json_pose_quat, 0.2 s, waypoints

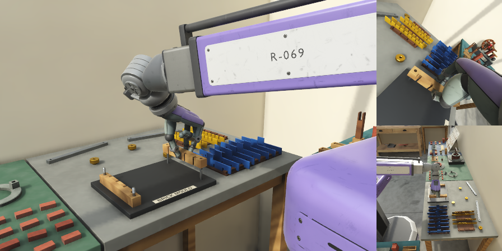R 578 66 59, 2 -3 -100, 15 -99 3, 16, tips 15 32 121, 23 62 123, 7 63 123, -7 28 64, -17 30 57. Base. Camera -74 434 337, 83 -49 -27, -51 -86 -1
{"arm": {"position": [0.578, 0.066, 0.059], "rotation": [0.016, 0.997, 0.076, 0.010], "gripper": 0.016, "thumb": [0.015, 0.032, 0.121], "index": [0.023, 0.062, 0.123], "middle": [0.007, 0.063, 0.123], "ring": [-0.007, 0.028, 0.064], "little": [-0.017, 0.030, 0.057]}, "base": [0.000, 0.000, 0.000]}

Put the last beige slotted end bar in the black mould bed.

{"arm": {"position": [0.578, 0.066, 0.055], "rotation": [0.013, 0.997, 0.072, 0.009], "gripper": 0.001, "thumb": [0.016, 0.044, 0.118], "index": [0.022, 0.057, 0.122], "middle": [0.006, 0.057, 0.120], "ring": [-0.008, 0.028, 0.063], "little": [-0.016, 0.031, 0.058]}}
